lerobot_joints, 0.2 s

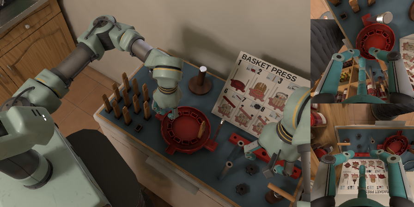R joints 121 46 -97 91 -117 132 102, 488 -286 363, 0 0 -100, 23 97 0, 44, tips 0 -30 146, 26 15 146, -26 15 147. L joints 95 21 -83 108 -124 119 72, 436 40 219, 1 -1 -100, 91 41 1, 23, tips 0 27 146, 13 -8 147, -13 -8 147. Torso joints 410. Base. Camera 141 -289 990, 31 42 -85, 78 -63 -3
{"right_j1.pos": 120.6, "right_j2.pos": 46.2, "right_j3.pos": -97.0, "right_j4.pos": 91.4, "right_j5.pos": -116.6, "right_j6.pos": 131.7, "right_j7.pos": 102.1, "right_grip.pos": 31, "right_thumb_x.pos": 0.0, "right_thumb_y.pos": -30.3, "right_thumb_z.pos": 146.2, "right_index_x.pos": 25.8, "right_index_y.pos": 14.6, "right_index_z.pos": 146.3, "right_middle_x.pos": -26.1, "right_middle_y.pos": 15.2, "right_middle_z.pos": 146.8, "left_j1.pos": 95.1, "left_j2.pos": 20.6, "left_j3.pos": -82.6, "left_j4.pos": 108.5, "left_j5.pos": -123.9, "left_j6.pos": 119.4, "left_j7.pos": 72.0, "left_grip.pos": 16, "left_thumb_x.pos": 0.0, "left_thumb_y.pos": 26.9, "left_thumb_z.pos": 146.5, "left_index_x.pos": 13.1, "left_index_y.pos": -7.9, "left_index_z.pos": 147.0, "left_middle_x.pos": -13.5, "left_middle_y.pos": -7.9, "left_middle_z.pos": 147.1, "t1.pos": 409.7, "forward.pos": 0.0, "left.pos": 0.0, "turn_left.pos": 0.0}

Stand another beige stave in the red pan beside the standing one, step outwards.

{"right_j1.pos": 120.7, "right_j2.pos": 46.1, "right_j3.pos": -97.0, "right_j4.pos": 91.4, "right_j5.pos": -116.6, "right_j6.pos": 131.8, "right_j7.pos": 102.0, "right_grip.pos": 31, "right_thumb_x.pos": 0.0, "right_thumb_y.pos": -29.5, "right_thumb_z.pos": 145.7, "right_index_x.pos": 25.5, "right_index_y.pos": 15.4, "right_index_z.pos": 146.0, "right_middle_x.pos": -26.3, "right_middle_y.pos": 14.8, "right_middle_z.pos": 146.1, "left_j1.pos": 96.8, "left_j2.pos": 31.5, "left_j3.pos": -87.1, "left_j4.pos": 121.8, "left_j5.pos": -118.7, "left_j6.pos": 112.6, "left_j7.pos": 37.4, "left_grip.pos": 16, "left_thumb_x.pos": 0.0, "left_thumb_y.pos": 27.3, "left_thumb_z.pos": 146.7, "left_index_x.pos": 13.7, "left_index_y.pos": -8.6, "left_index_z.pos": 147.0, "left_middle_x.pos": -14.0, "left_middle_y.pos": -8.4, "left_middle_z.pos": 147.1, "t1.pos": 409.5, "forward.pos": 0.0, "left.pos": -0.2, "turn_left.pos": 0.0}
